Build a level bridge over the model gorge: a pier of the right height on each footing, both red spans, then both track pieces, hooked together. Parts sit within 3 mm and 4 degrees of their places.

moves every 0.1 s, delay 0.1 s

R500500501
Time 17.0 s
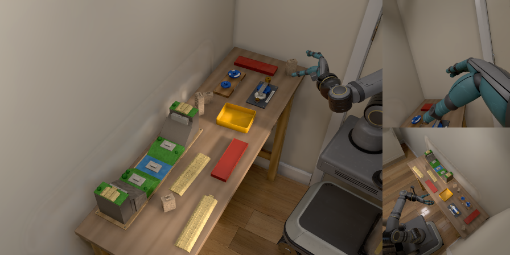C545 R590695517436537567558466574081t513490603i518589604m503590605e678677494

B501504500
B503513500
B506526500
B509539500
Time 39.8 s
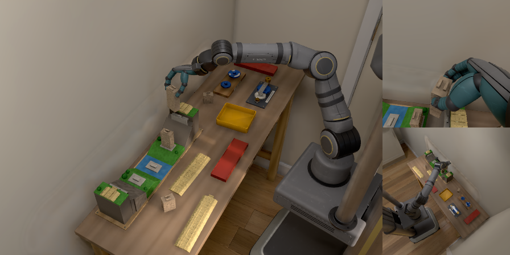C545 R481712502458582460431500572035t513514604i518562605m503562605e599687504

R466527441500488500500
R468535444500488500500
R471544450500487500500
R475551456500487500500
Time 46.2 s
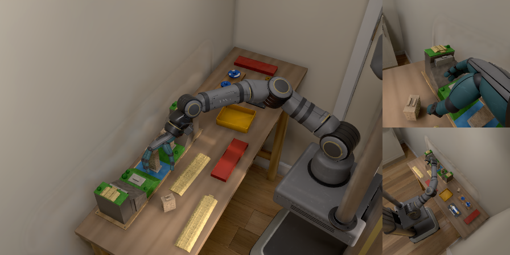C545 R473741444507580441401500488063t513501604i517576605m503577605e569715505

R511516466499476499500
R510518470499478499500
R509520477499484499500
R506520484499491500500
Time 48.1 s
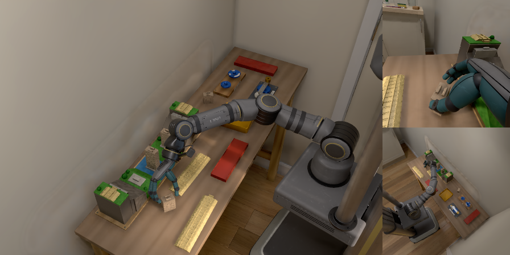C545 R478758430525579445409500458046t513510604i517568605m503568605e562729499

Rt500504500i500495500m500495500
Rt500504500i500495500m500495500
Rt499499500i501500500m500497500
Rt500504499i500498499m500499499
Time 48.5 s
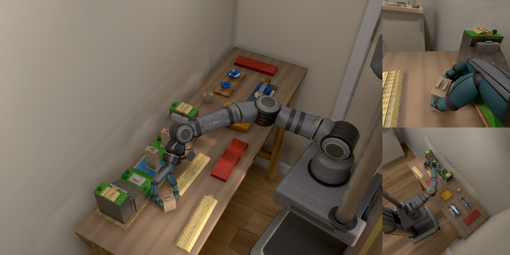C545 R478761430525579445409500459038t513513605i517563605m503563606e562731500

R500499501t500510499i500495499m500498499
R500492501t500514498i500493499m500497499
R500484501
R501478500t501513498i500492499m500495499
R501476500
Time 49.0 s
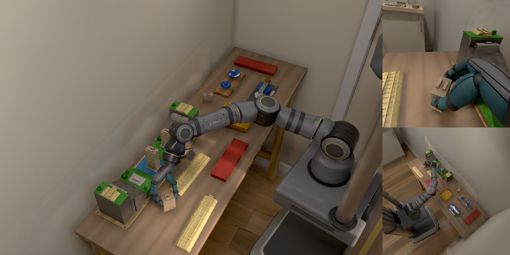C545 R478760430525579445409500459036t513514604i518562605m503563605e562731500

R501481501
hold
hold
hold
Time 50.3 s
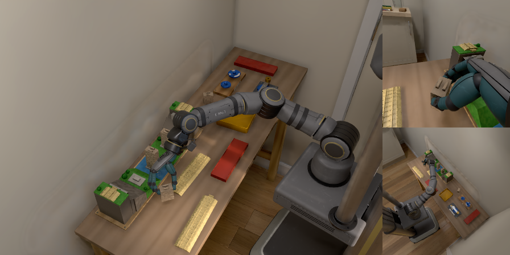C545 R477747431516580442404500473036t513514604i518562605m503562605e564722501

R480473518499525500500
R476479521500525500500
R474484523500525500500
R472490524500525501500
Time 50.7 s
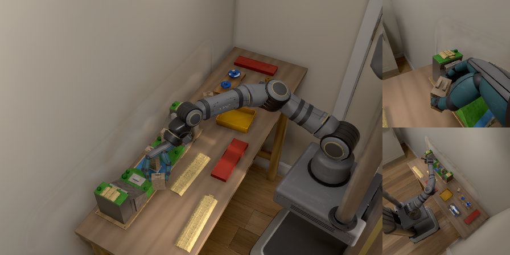C545 R471739436501579439400500499036t513514604i518562605m503562605e567714500

R471496524500525501500
R471502524500525501500
R472507523500525501500
R474512522500524500500
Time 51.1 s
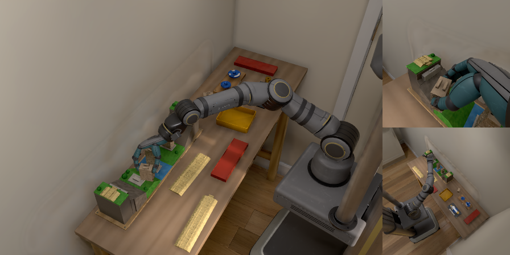C545 R462737443485579441403500525036t513514604i518562605m503562605e567710496

R477516519500522501500
R483519515500516501500
R489520510500510501500
R494515506
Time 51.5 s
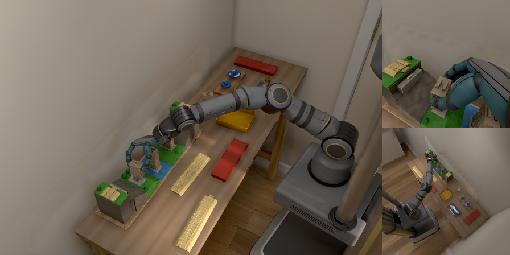C545 R453742449471579446412500547036t513514604i518562605m503562605e565710491

hold
hold
hold
Rt502513498i499492498
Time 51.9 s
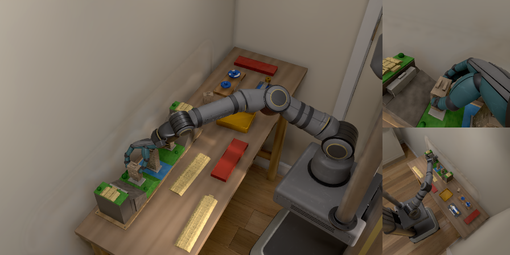C545 R452745451469579447414500551036t513514604i518562605m503562605e564711490

hold
hold
R501502501500499500500
R501504501
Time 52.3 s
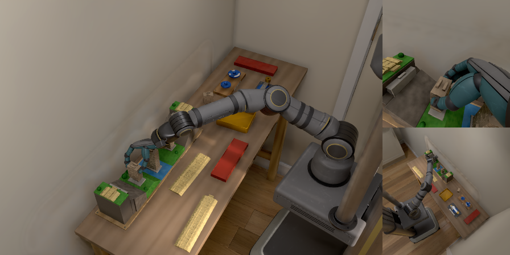C545 R452746451469579447414500551035t514514604i517562605m503562605e564711490

R501506502
R501507501
R501507501
R501507501
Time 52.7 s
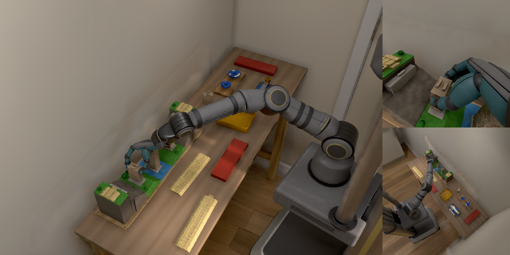C545 R452747451469579447413500550035t514514604i517562605m503562605e564711491

R500506501
R501505501
hold
hold
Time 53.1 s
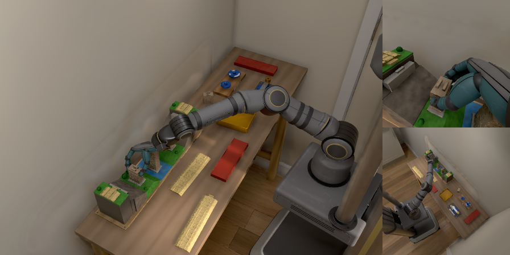C545 R452750451469579447413500550035t514514604i517562605m503562605e564712491

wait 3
Rt500507499i500496499m500498499
Rt500499500i500499500m500499500
Ri500501500m500501500
Rt500498500i500502500m500502500
Rt500498500i500502500m500503500
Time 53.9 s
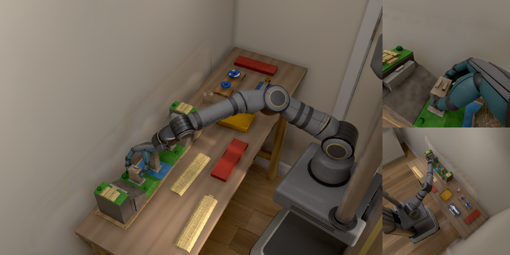C545 R452750451469579447413500550038t514512604i517563605m503563605e564712491

Rt500497500i500503500m500503500
Rt500493500i500508500m500509500
R500499501t499488500i500514500m500514500
Rt499484500i500517500m500517500
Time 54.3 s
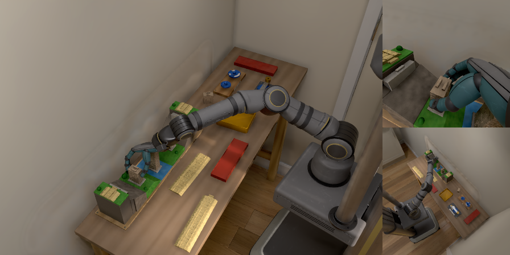C545 R452750451469579447413500550046t514509605i517567605m503568605e564712491

Ri500513500m500513500
Ri500507500
hold
R501495501i500501500
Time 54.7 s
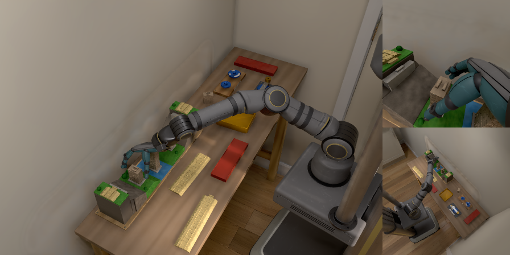C545 R452750451469579447413500550079t513493604i518585605m503585605e564712491

R501486501
R502476503
R505467507500502500500
R513465518500505500500
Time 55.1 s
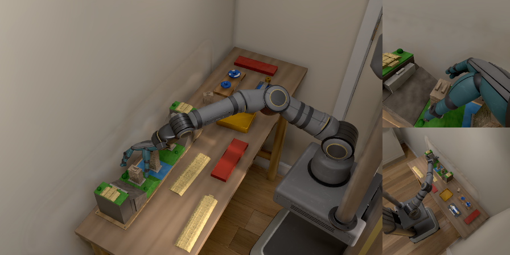C545 R452747451469579447413500550081t513493604i518586605m503586605e564711491

R525469534500509499500e528466516
R535475549500513499500e540459523
R542483558500515499500
R546489562501516499500
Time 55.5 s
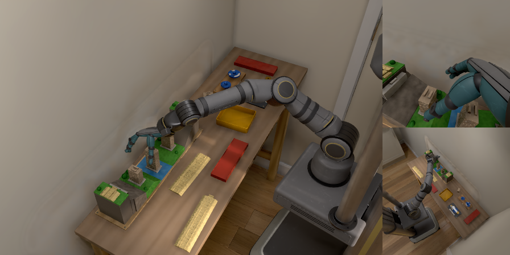C545 R457737459465579449417500556081t513493604i518586605m503586605e571703495

R547492563501517499500
R547495564501517499500
R547496565501517499500
R547497565501517499500
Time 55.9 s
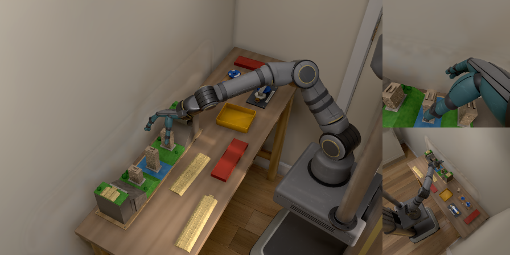C545 R471734478457579457428500570081t513493604i518586605m503586605e587691500

R547498565501517498500
R547499564500517498500
R547499564500516498500e539482485
R546500564500516499500e535484482
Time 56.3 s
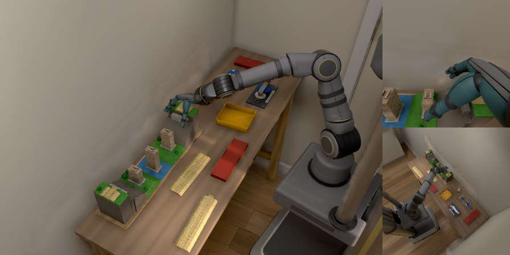C545 R485733498451580465442500582081t513493604i518586605m503586605e602683499

R546501563501517499500e531487481
R546502564501517499500e527490483
R546502564500517498500e523493486
R546503564500517498500e520495489
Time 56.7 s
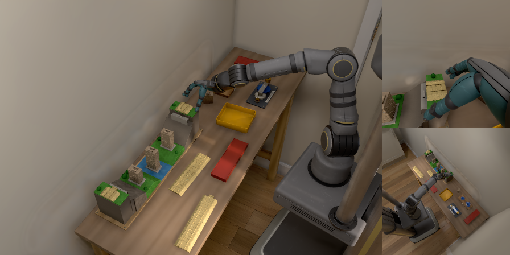C545 R499733518446580475457500590081t513493604i518586605m503586605e613678493

R546503564500517499500e517497492
R546504564500517499500e515498496
R546504564500517499500e512499499
R546505564500517499500
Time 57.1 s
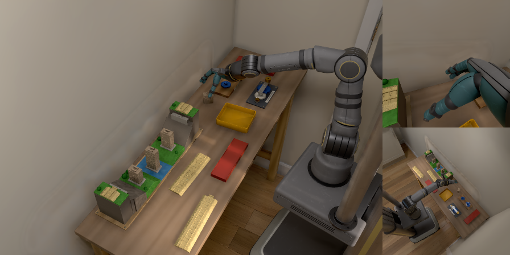C545 R513734538443581485474500597081t513493604i518586605m503586605e619677491

R546506564501517499500
R546507564501517499500
R546507563500517499500
R545508563500517499500
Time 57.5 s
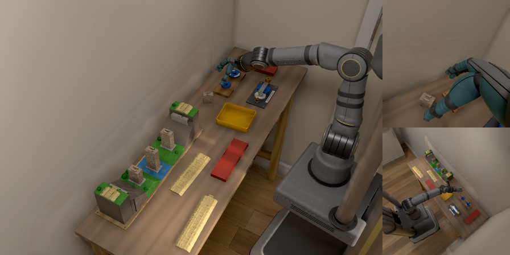C545 R528736558442582495492500600081t513493604i518586605m503586605e622677492

R545510563500517499500
R545511563500516499500
R545513563500517498500
R545515562500517498500
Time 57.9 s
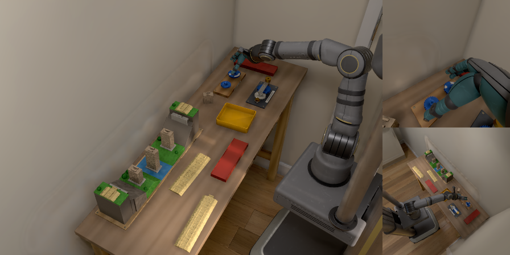C545 R542738577443582505510501600081t513493604i518586605m503586605e624680498

R544517562500517498500
R544520561501517499500
R543523561501517499500
R541528557500517499500
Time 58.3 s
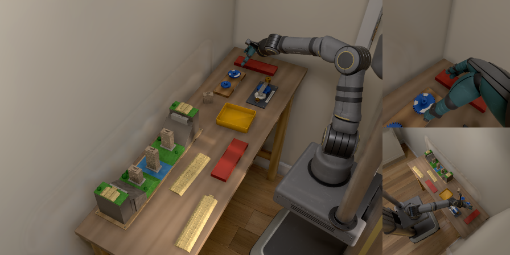C545 R555743597446583515527501596081t513493604i518586605m503586605e625684507

R537534553500516499500
R530537542500513499500
R520535529500509499500
R512528516
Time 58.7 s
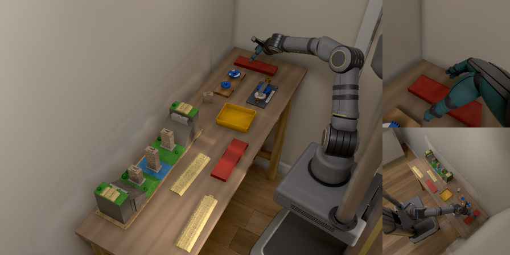C545 R568753614450583523543501590081t513493604i518586605m503586605e625692517

R506517508
R502508503501501500500
hold
hold
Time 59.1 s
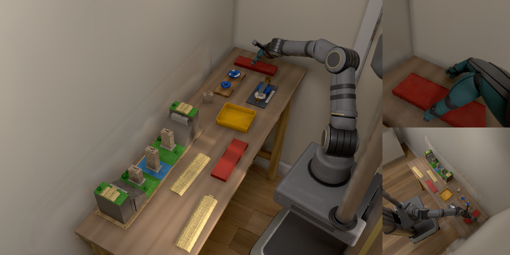C545 R571760618451584525547500588081t513493604i518586605m503586605e624695520

hold
hold
R500507499t500506500i500496500m500495500
R501515499
